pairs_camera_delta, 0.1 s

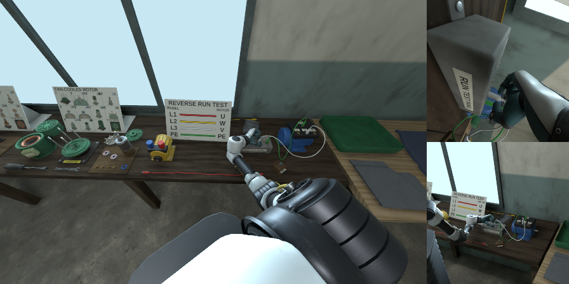R 288 -10 852, 93 26 27, 3 -77 63, 10, tips 17 29 106, 18 64 108, 7 44 70, -10 41 61, -22 40 55. Base. Head -33 49. Camera 1526, 0 -65 -76

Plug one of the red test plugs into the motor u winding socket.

position x=+0 y=+0 z=+0 rotation rx=+0.0 ry=+0.1 rz=+0.0 grip=-2 thumb thumb_x=+0 thumb_y=+0 thumb_z=+0 index index_x=+0 index_y=-1 index_z=+0 middle middle_x=+0 middle_y=+0 middle_z=+3 ring ring_x=+0 ring_y=+1 ring_z=+4 little little_x=+1 little_y=-1 little_z=+4 | base forward=+0 left=+0 turn_left=+0.0
